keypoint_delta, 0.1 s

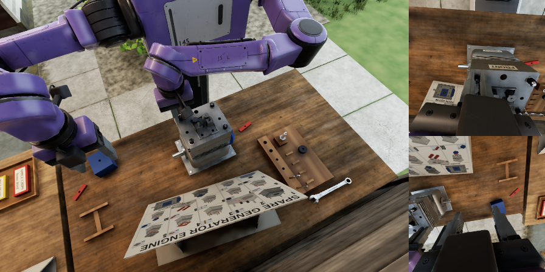R -260 413 159, 0 100 0, -91 0 -41, 60. L -97 520 340, 0 100 0, 95 0 30, 12. Base. Camera 1539, -3 89 46, 100 4 0

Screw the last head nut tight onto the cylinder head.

R501501500499499499499499499 L501500499487500484510500516 B500500500
